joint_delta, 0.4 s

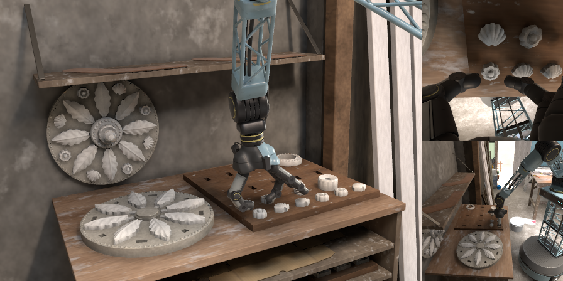R joints -23 52 -34 113 43 31 76, 645 -69 52, -4 -10 -99, -43 -90 11, 40, tips 0 -33 158, 30 124 157, 0 30 160, -30 124 158. Torso joints 627. Base. Camera 36 867 541, 61 -75 -27, -78 -62 -5

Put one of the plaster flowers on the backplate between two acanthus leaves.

R511516516495511484492499t500500500i500500500m500500500r500501499 B500500500
